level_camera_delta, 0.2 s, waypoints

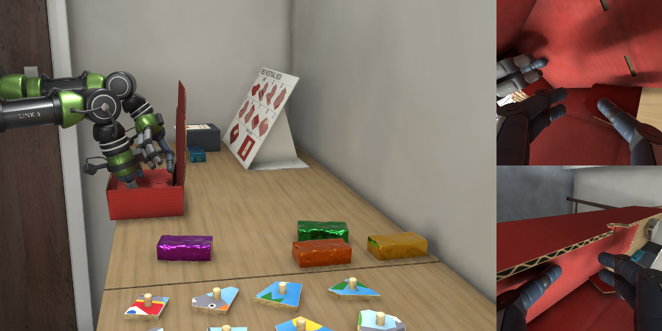R -258 357 1134, 11 71 69, -30 -64 71, 45, tips 0 -31 146, 12 32 147, -12 32 147. L -217 327 1230, 34 69 -63, 50 44 75, 39, tips 0 32 148, 12 -23 146, -12 -24 146. Base. Camera 394, 0 26 97, 100 0 0

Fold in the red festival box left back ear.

R494514503501500503525t500475501i500500500m500500500 L473446501495499506497t500496499i500500500m500499500 B500500500
